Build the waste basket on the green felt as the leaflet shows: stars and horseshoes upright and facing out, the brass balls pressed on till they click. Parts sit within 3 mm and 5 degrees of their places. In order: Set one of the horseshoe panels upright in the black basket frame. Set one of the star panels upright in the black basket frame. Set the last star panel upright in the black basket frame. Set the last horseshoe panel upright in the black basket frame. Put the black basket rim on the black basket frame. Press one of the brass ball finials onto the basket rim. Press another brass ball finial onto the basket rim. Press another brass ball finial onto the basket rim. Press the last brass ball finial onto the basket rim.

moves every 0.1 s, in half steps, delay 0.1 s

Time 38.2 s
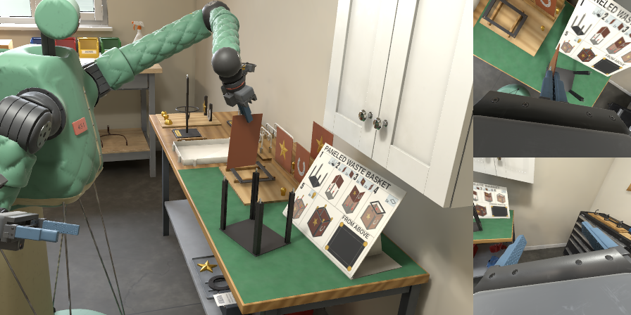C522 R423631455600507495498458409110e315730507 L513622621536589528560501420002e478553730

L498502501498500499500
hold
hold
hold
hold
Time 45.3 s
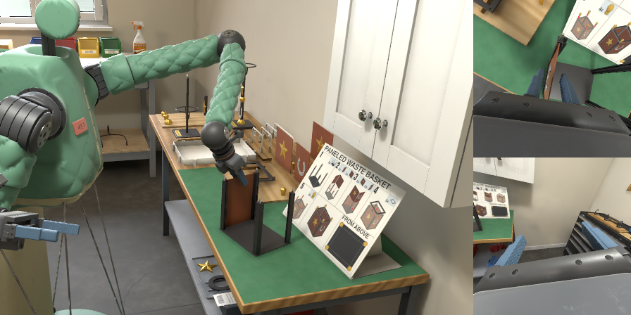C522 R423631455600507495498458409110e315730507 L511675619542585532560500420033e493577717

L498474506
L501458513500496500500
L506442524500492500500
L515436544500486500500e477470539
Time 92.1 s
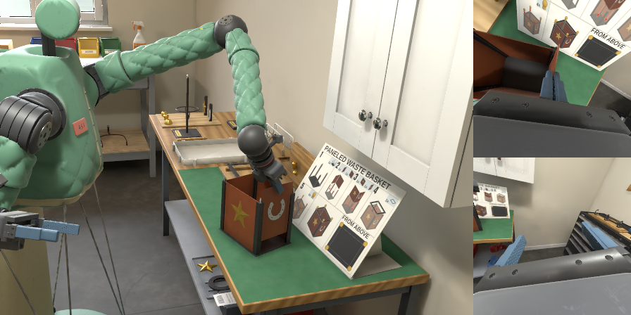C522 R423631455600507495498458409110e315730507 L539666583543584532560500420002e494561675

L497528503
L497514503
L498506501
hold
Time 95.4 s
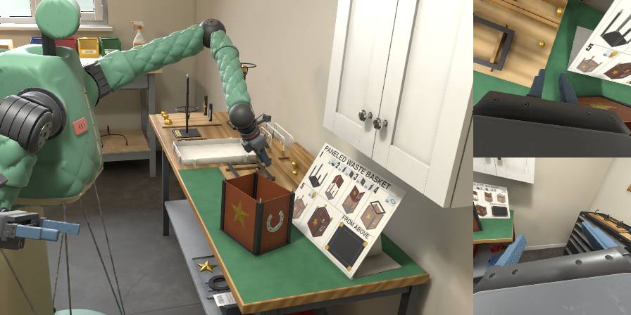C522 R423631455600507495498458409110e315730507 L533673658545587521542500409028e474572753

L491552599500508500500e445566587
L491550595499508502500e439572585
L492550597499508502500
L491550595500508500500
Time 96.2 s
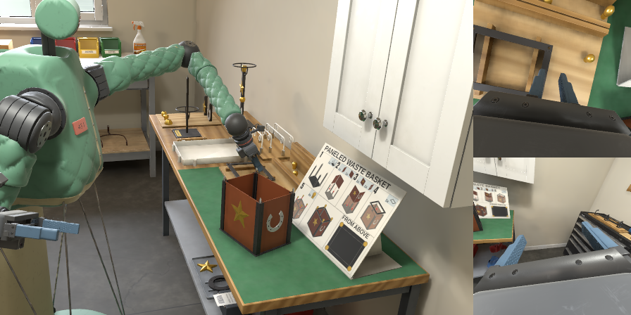C522 R422631456600507495498458409110e315730507 L530695696546587515531500405028e446600788

L498520514
L498508501
hold
hold
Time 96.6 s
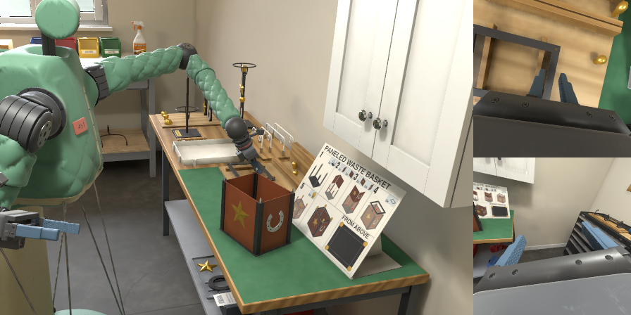C522 R423631455600507495498458409110e316730507 L530700699546587515531500405028e443603790

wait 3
L499496498
L499496496
hold
hold
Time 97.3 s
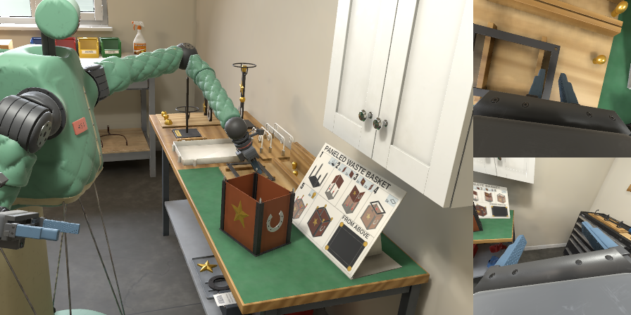C522 R423631455600507495498458409110e316730507 L530700699546587515531500405028e444603790

hold
L498510499500502500500
L498526499
L498540499
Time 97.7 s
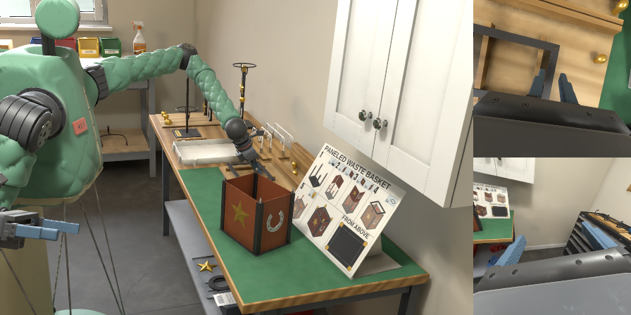C522 R422631455600507495498458409110e315730507 L530701699546587515530500405028e444603790

L501546498e520512489
L501536498
L498520499
L496506501
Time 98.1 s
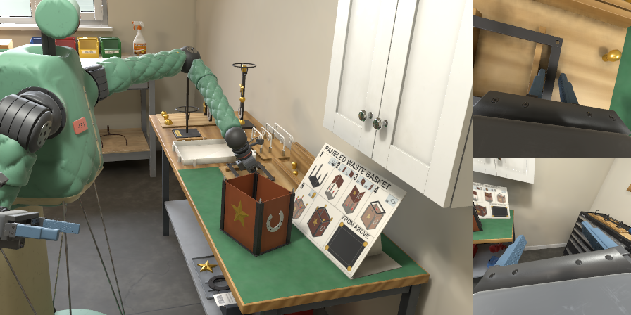C522 R423631455600507495498458409110e315730507 L530710699546587515530500405028e447606788

hold
hold
hold
L498498499500500500472
hold
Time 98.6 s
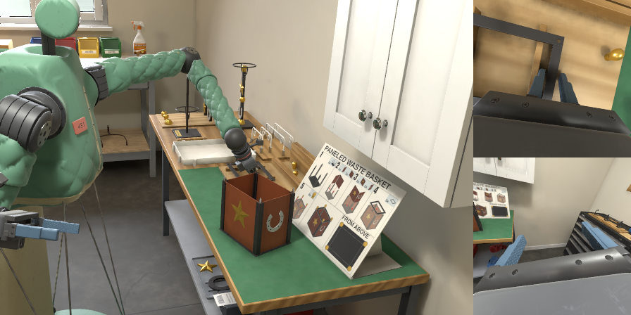C522 R423631455600507495498458409110e315730507 L530711699546587515530500405028e447607788

L498496499
hold
L498494499
L498486499
L499472498
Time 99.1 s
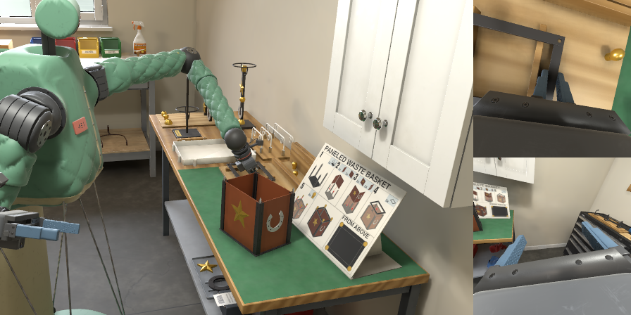C522 R423631455600507495498458409110e315730507 L530711699546587515530500405018e447607788

L499452487500498500500
L499434473502498501500e516474486
L501424451504496501500e534464474
L503424435504494501500e551466458
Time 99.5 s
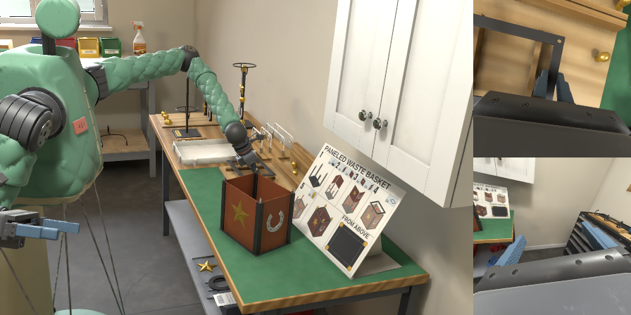C522 R422631456600507495498458409110e315730507 L530703696546588514531499405018e446604788

L504428418504494501500e562466449
L505432412502494499500e566464439
L504434410502494499500e568464434
L504432410502492501500e567464429
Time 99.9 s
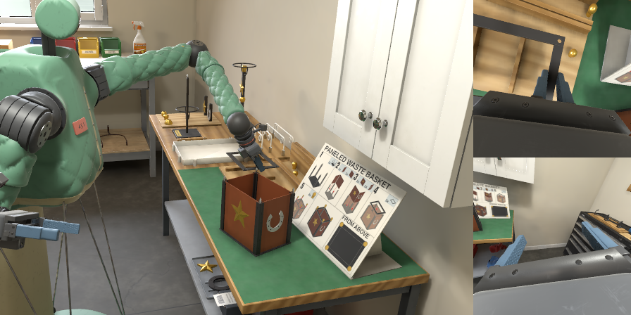C522 R423631455600507495498458409110e316730506 L531688680545588517536500407018e457597779

L504432410502492501500e567464421
L505434408502494501500e563464420
L504436410502494501500e557462422
L504434412502494501500e554464417
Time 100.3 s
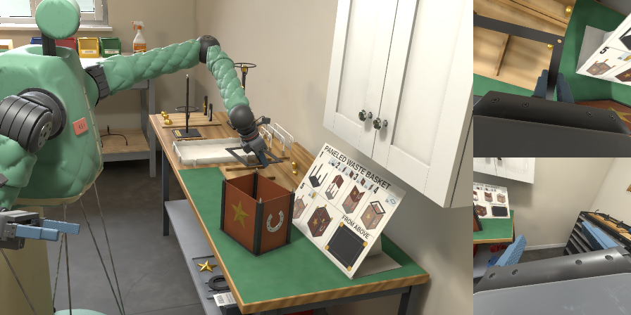C522 R423631455600507495498458409110e315730507 L532675661544588520542500409018e470589764

L504432412504492501500e552464415
L504434410502492501500e549464412
L504440410502494499500e545468411
L503450412502494499500e544476408
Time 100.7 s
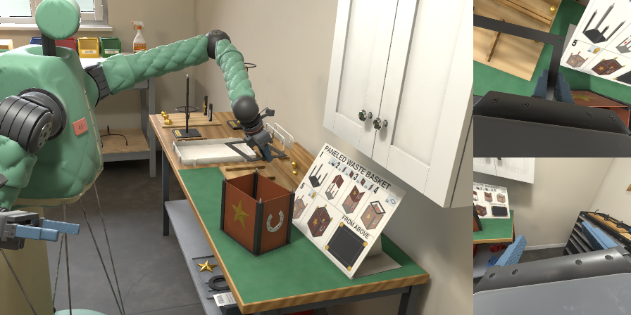C522 R423631455600507495498458409110e315730506 L534661641542588523547501412018e481581747

L503462405502494501500e544480400
L504480404502494501500e543490396
L506494396502492501500e545502388
L506504396502492501500e542508383
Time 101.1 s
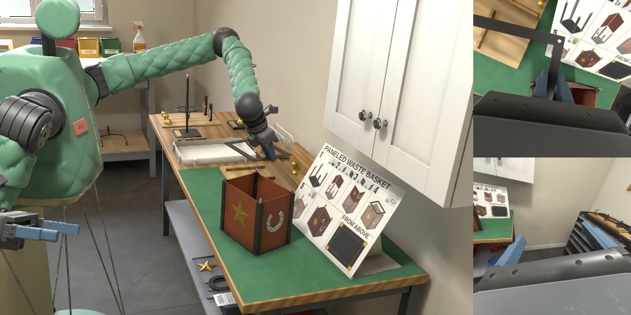C522 R423631455600507495498458409110e315730506 L535654621541587526552501414018e489576727

L504510395502494501500e536510383
L504510395502494501500e532516382
L504512404502492501500e526518391
L502516416502494501500e520518398
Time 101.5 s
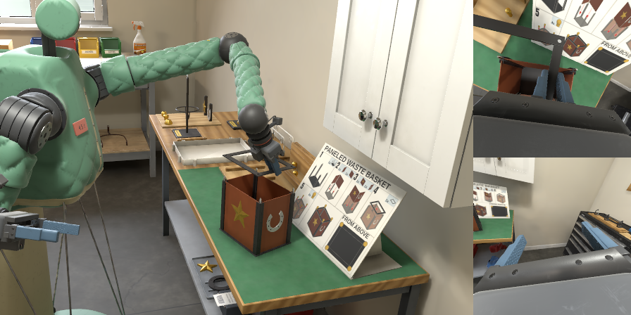C522 R423631455600507495498458409110e315730507 L537657598539587529557502418018e497578703

L501520436502496501500
L500522456
L500518479
L499510496500500500500
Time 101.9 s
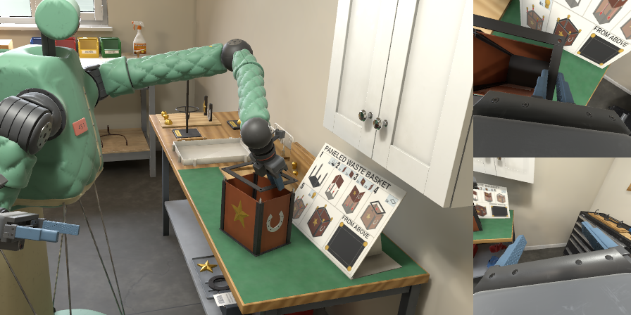C522 R423631455600507495498458409110e315730507 L538662583537587531560503420018e500582687

hold
L497498503
hold
L498496501504500501500
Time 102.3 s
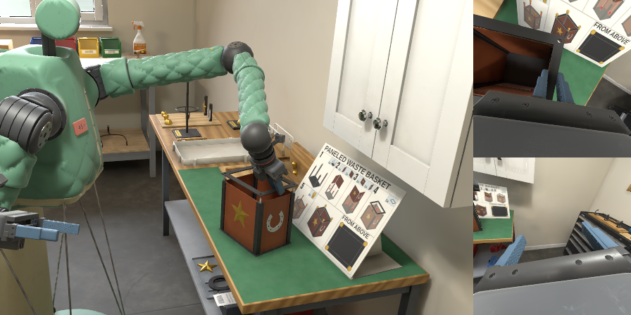C522 R422631455600507495498458409110e315730507 L538664582538588530560502420018e500583686

hold
hold
hold
hold
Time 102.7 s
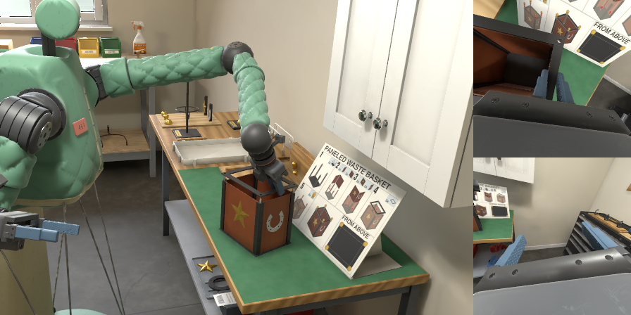C522 R423631455600507495498458409110e315730507 L538664582538587531560502420018e500583686

L496494505
L496494507
hold
hold
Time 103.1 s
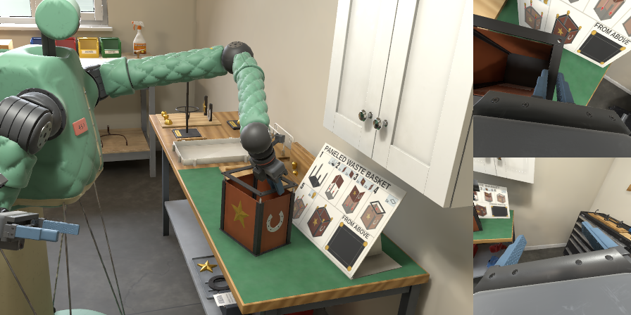C522 R423631455600507495498458409110e315730507 L538664582538587531560502420018e500583686

hold
L498496501
L498500501
L497502503504498501500
L497504503
L497506503
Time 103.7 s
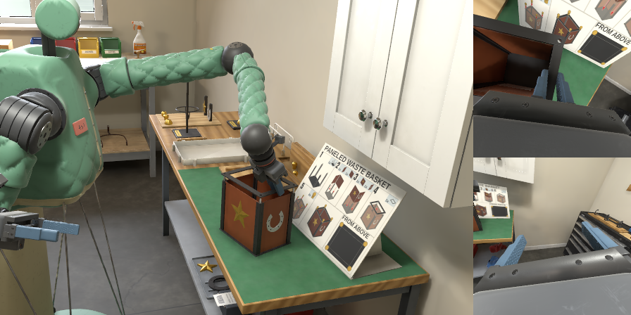C522 R423631455600507495498458409110e315730507 L538665582537587532561503420018e500583686

L497508503
L497508503
L496506501
L498506501
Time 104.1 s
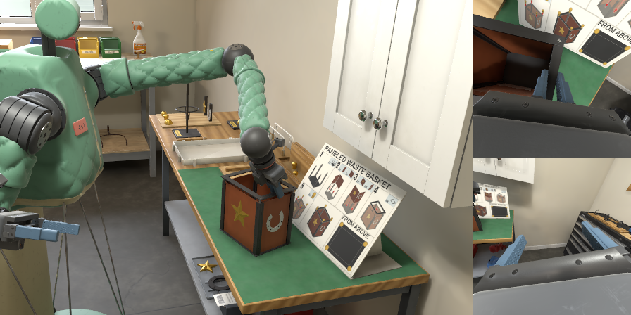C522 R423631455600507495498458409110e315730507 L538667582537587532560503420018e501585686

L497506503
L497506503
L497506503
L498504501
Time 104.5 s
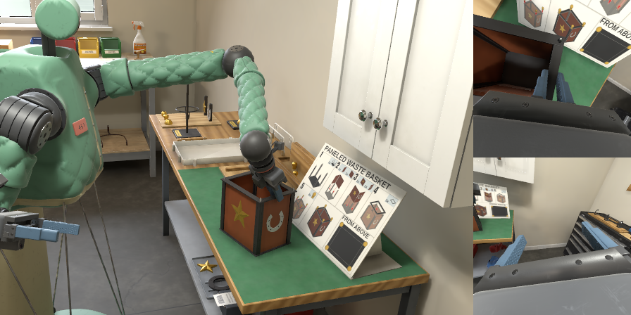C522 R423631455600507495498458409110e315730507 L538670582537587532560503420018e501586685

hold
L497498503502500501500
hold
hold
L498496501
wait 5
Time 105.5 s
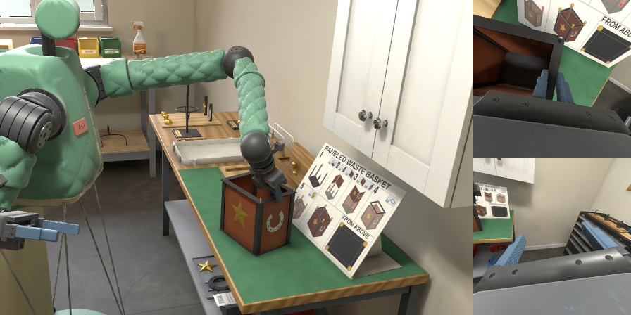C522 R423631455600507495498458409110e315730507 L537670582537587533560504420018e501587685

hold
hold
L497496503500500500519
hold
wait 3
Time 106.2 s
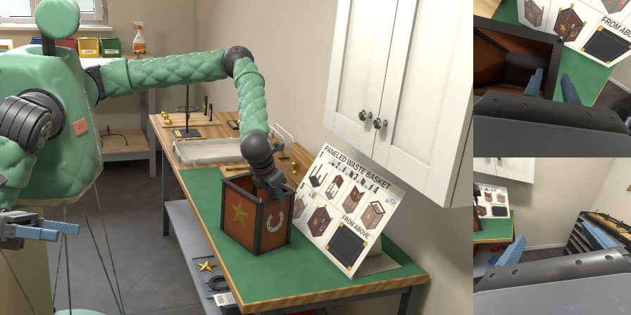C522 R423631455600507495498458409110e315730507 L537670582537587533560504420037e501586685

L499490502
L499480504498500499500
L501464511
L502454521498504499500
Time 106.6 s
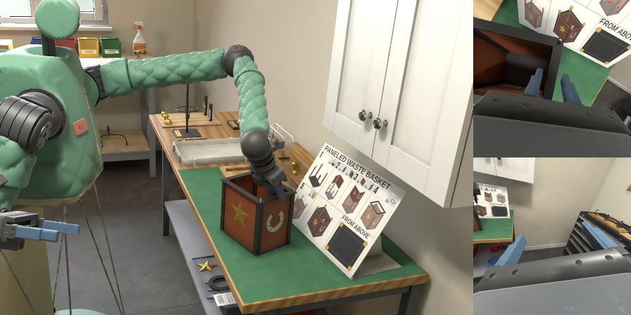C522 R423631455600507495498458409110e315730507 L538668582537587532560504420037e501586685

L505456543500508500500
L509462567501512498500
L514478585501514498500
L519490598498516499500e481492592
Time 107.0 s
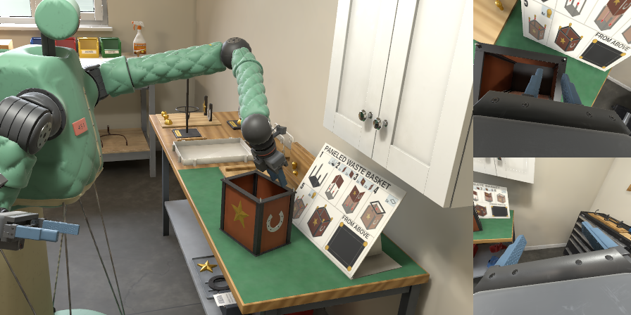C522 R423631455600507495498458409110e315730507 L539660593540587529555503416037e499581696

L519500605498518499500
L517500604500518500500
L516510602501518498500
L517520598501518498500e470518593
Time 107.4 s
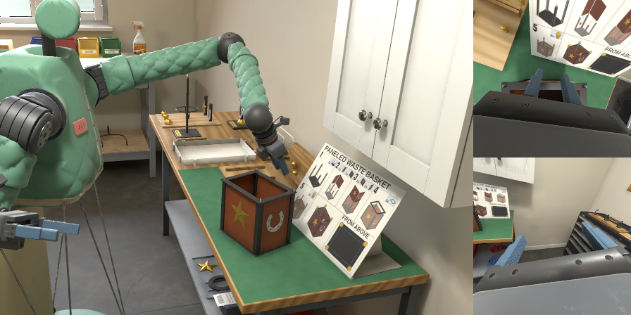C522 R422631455600507495498458409110e315730507 L544660614544587523543503410037e493580718

L515534595500518500500e469526589
L515544595498518499500e466530586
L515552595498520499500e465536584
L516554594499520498500e461534583
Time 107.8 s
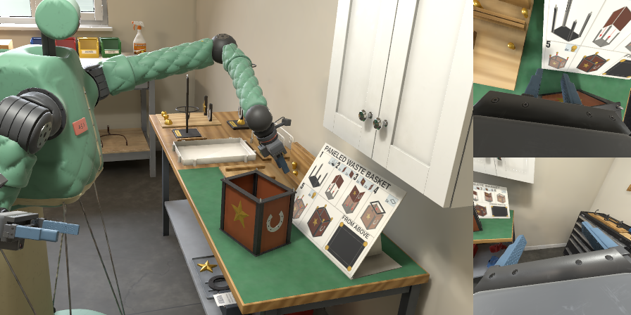C522 R423631455600507495498458409110e315730507 L547668635547587517531502405037e486584739

L514554591499518498500e461536574
L514556591500518500500e460540570
L515552589500518500500e456534571
L514552591498518499500e455536564
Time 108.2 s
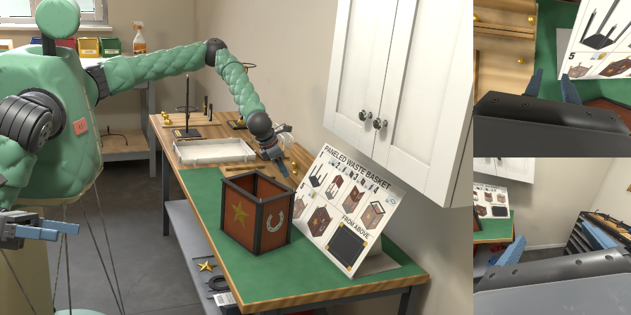C522 R422631455600507495498458409110e315730507 L551681654549587509517501401037e477591756

L513554589499518498500e453536564
L513554582499518498500e459532553
L511548565500514500500e469526539
L506540547500510500500e482522522
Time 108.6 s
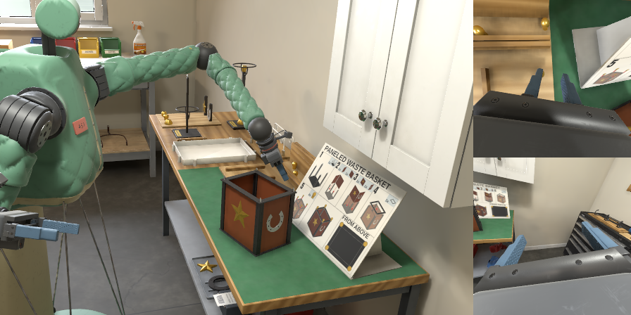C522 R422631455600507495498458409110e315730507 L554692672551586502504500400037e466598770

L501530527
L501516511
L500504500
L498500499
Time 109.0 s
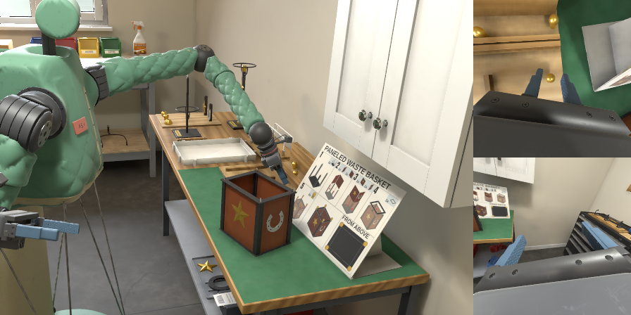C522 R423631455600507495498458409110e315730507 L555699677551586500500500400037e463601774

hold
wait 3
L499496498
L499496496
hold
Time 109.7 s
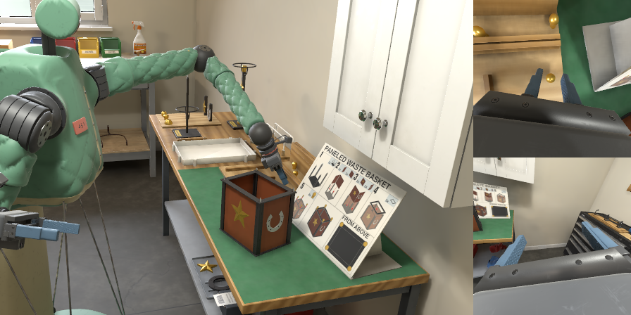C522 R423631455600507495498458409110e315730507 L555699677551586500500500400037e463602774

L498498499
hold
hold
L498512499
L498528499
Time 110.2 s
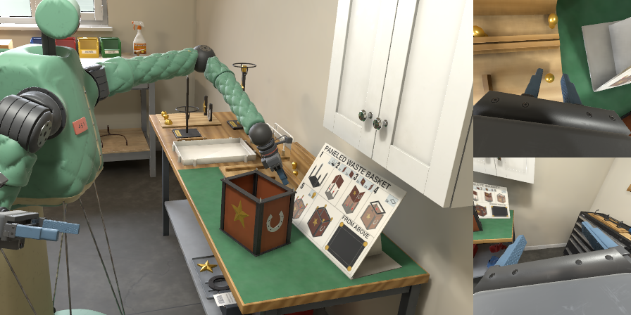C522 R423631455600507495498458409110e315730507 L555699676551586500500500400037e464602773

L498544499e514522487
L499548502e514522487
L498540501e511522491
L498520499e508510494
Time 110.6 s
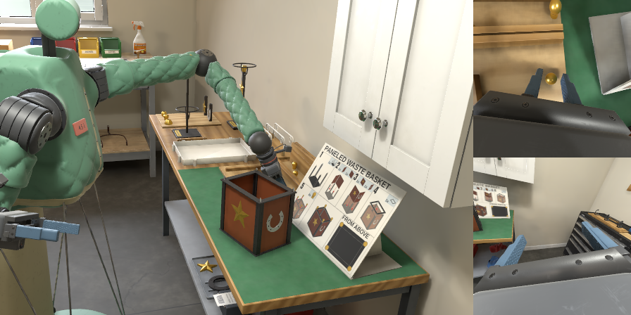C522 R423631455600507495498458409110e315730506 L555709676551586500501500400037e465606772

L498508499
hold
hold
L498496501
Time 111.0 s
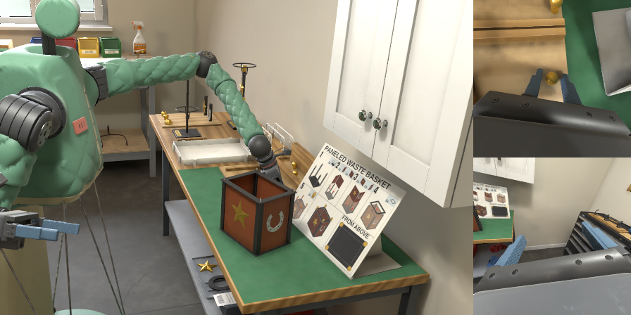C522 R422631455600507495498458409110e315730507 L555711676551586500500500400037e466607771

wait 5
L498496501500500500463
hold
hold
hold
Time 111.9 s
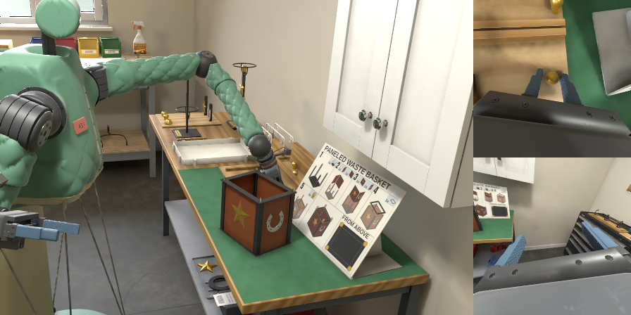C522 R423631455600507495498458409110e315730507 L555711677551586500500500400035e466607771

hold
hold
L498492499
L494482500
L488466497
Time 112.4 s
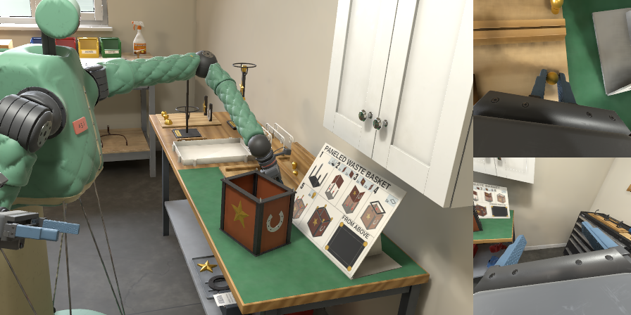C522 R423631455600507495498458409110e315730507 L555710677551586500500500400022e466607772

L482446491e495480503
L478428475500502500500e498468499
L478418461e504464493
L481416447500502500500e513460483
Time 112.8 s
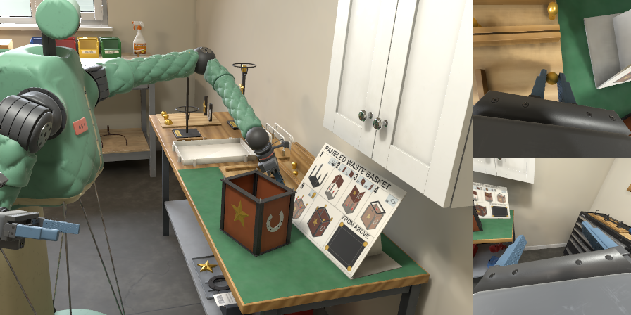C522 R423631455600507495498458409110e315730507 L552700674551586500500500400022e464602773

L483418435500504500500e522462471
L484420429500504500500e529464462
L483420427498504499500e530466458
L483420425498504499500e528460460
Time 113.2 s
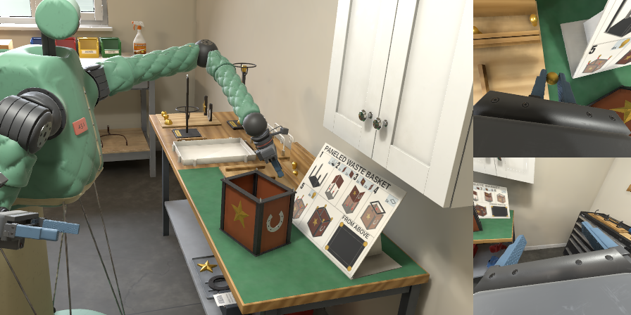C522 R423631455600507495498458409110e315730507 L548683661551586499498500400022e467594768

L484422429e529462454
L483422427500504500500e530464450
L483424427e528460452
L482434422500504500500e532464444
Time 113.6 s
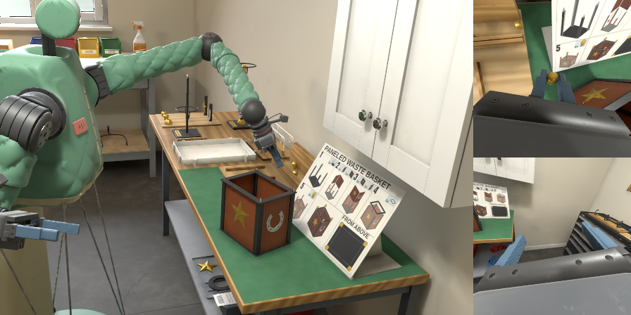C522 R423631455600507495498458409110e315730507 L545667646551586497495500400022e473585760

L479450419500504500500e535472439
L475464410e540476430
L471480403498504499500e543482420
L469490400
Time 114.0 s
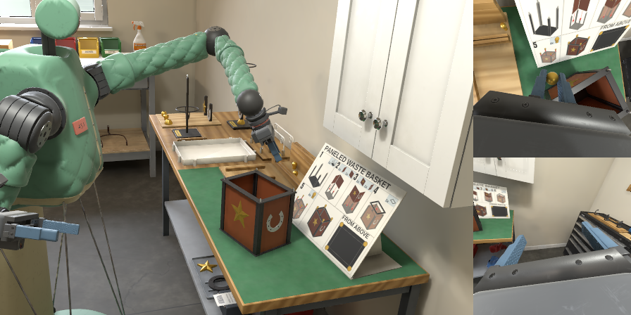C522 R423631455600507495498458409110e315730507 L541656628551586496493500400022e479578747

L469494402500504500500
L469496400500504500500e542496408
L469498400498504499500e539496405
L468496398498504499500e535496404
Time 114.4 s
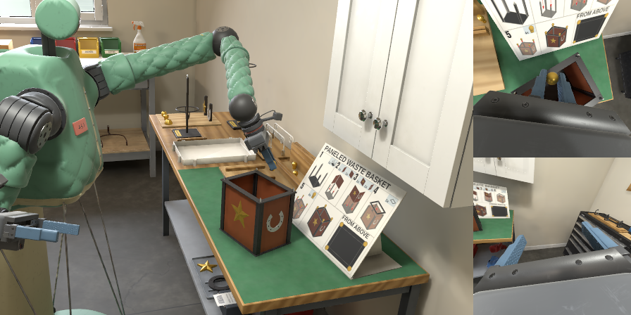C522 R423631455600507495498458409110e315730507 L535655606551586495490500401022e488576729

L466498397e533502401
L469500402500504500500e529504402
L472504412e524508411
L476508427498504499500e519512424
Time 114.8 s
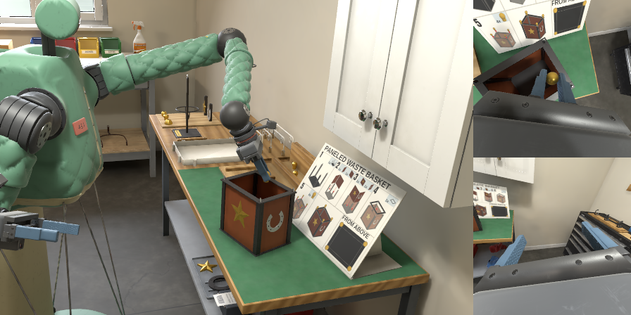C522 R423631455600507495498458409110e315730507 L529656584550586493488499401022e495575709

L481514447
L488514474
L494512492
L498508499
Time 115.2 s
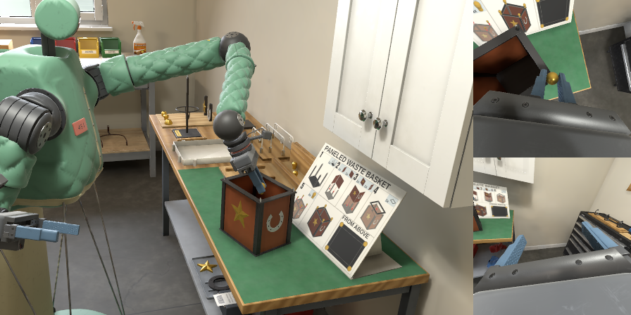C522 R423631455600507495498458409110e315730507 L525659572550586492486499401022e497577698

hold
hold
hold
L497498503
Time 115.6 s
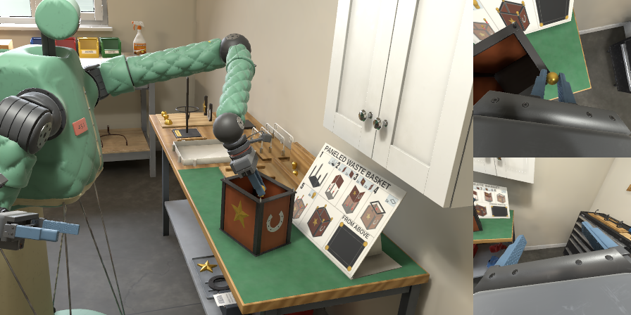C522 R423631455600507495498458409110e315730507 L525661571550586492486499401022e498578697

L497504503
L498508501
L498508501
L498508501
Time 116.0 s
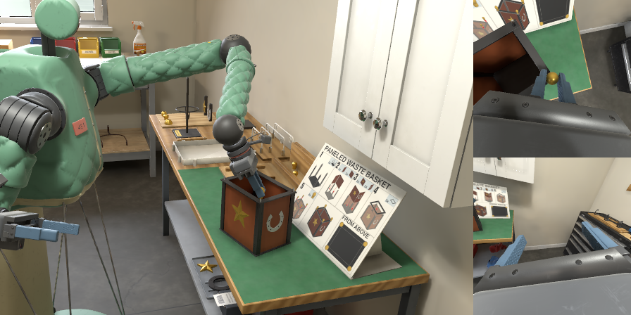C522 R423631455600507495498458409110e315730507 L525662571550586492486499401022e498578697

L497508503
L498508501
L498510501
L498510501
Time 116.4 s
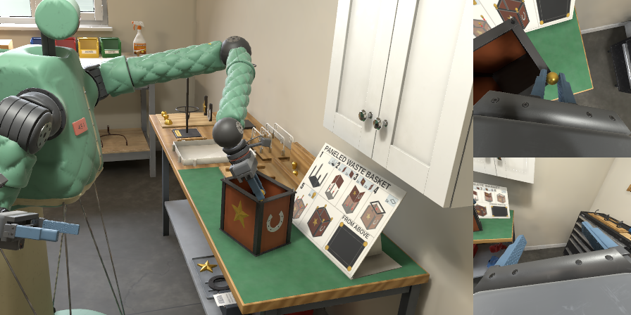C522 R423631455600507495498458409110e315730507 L525664571550586492486499401022e499580696

L498510501
L498510501
L498514501e503510488
L498520501
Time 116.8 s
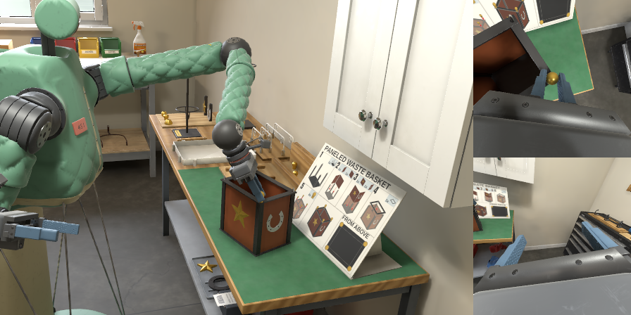C522 R422631455600507495498458409110e315730507 L525665571551586492486499401022e499581696

hold
L498498501499500502500
hold
hold
